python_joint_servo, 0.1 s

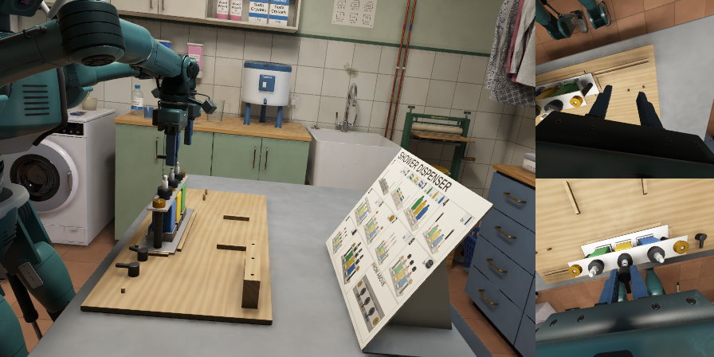R joints 112 15 -104 99 -70 79 79, 409 -5 189, 0 0 -100, -1 -100 0, 20. L joints 107 60 -99 119 -80 91 -149, 391 244 184, 0 0 -100, 46 89 0, 44. Torso joints 421. Base. Camera 590 -981 426, 5 96 -26, 99 -2 10
right.servo_j([1.952, 0.269, -1.814, 1.722, -1.220, 1.387, 1.384])
right.gripper.move(0.020)
left.servo_j([1.861, 1.055, -1.723, 2.075, -1.399, 1.584, -2.607])
left.gripper.move(0.044)
torso.move(0.421)
base.move(0.000, 0.000, 0.000)

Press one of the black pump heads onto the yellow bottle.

right.servo_j([1.945, 0.271, -1.820, 1.725, -1.228, 1.381, 1.384])
right.gripper.move(0.000)
